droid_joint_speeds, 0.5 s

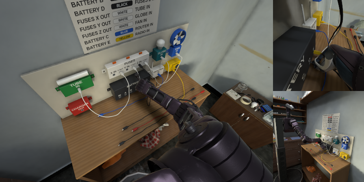R joints 19 39 -22 75 5 -71 132, 521 -420 858, 56 6 -83, -21 -95 -21, 0, tips 11 31 104, 13 49 106, 5 37 54, -9 35 48, -19 35 44. Torso joints 783. Base. Head -37 50. Camera 111 -50 1500, 51 -38 -77, -60 -80 0

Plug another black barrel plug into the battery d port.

[0.15, -0.12, -0.01, -0.18, -0.08, -0.13, 0.07, 1.00, 0.000, 0.000, 0.000, 0.000, 0.000, 0.000, 0.000, 0.000, -0.002, 0.000, 0.002, -0.001, 0.001, 0.000, -0.002, 0.000, 0.000, 0.000, 0.000, 0.00, 0.00]
